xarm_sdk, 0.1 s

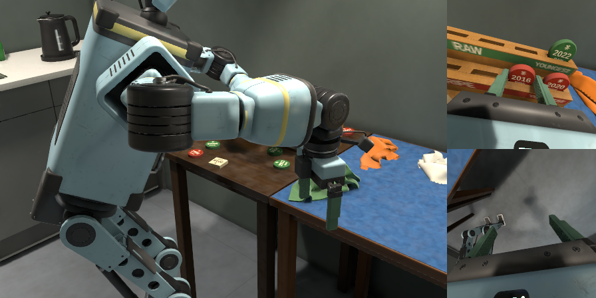R 336 -507 957, 0 0 -100, 0 -100 0, 110. L 618 175 851, 82 48 -31, 50 -87 0, 53. Base. Camera -29 -1198 1442, 23 88 -42, 96 -27 -4
right.set_servo_cartesian([335.7, -506.8, 956.6, -180.0, 0.0, 0.0])
right.set_gripper_position(850)
left.set_servo_cartesian([617.7, 175.0, 850.8, -179.6, -72.1, 29.5])
left.set_gripper_position(408)
base.move(0.0, 0.0, 0.0)

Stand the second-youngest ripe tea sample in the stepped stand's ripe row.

right.set_servo_cartesian([335.6, -506.9, 956.7, -180.0, 0.0, 0.0])
left.set_servo_cartesian([617.4, 175.1, 851.0, -179.5, -72.1, 29.5])
left.set_gripper_position(524)
